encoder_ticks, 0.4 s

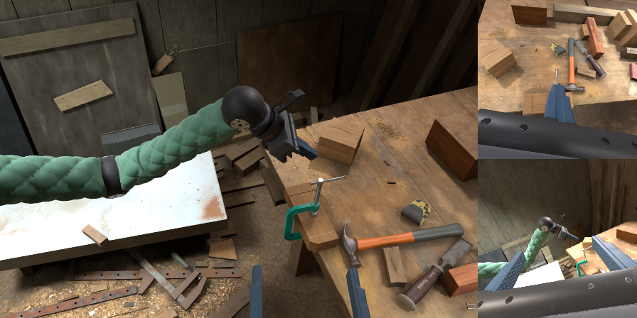R joints 40 42 -12 123 -79 55 -17, 691 -176 1175, 33 94 -7, 94 -33 -4, 110. L joints 43 22 -21 109 -151 91 16, 893 183 966, 70 -20 -68, -27 -96 0, 0. Torso joints 571. Camera 531 -392 1688, 21 63 -75, 95 -32 0
2500,2531,1909,3449,1149,2678,1860,110,2532,2301,1808,3287,335,3086,2230,0,571

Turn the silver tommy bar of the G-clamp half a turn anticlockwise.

2500,2531,1908,3450,1148,2678,1861,110,2569,2281,1731,3172,330,3045,2251,0,572
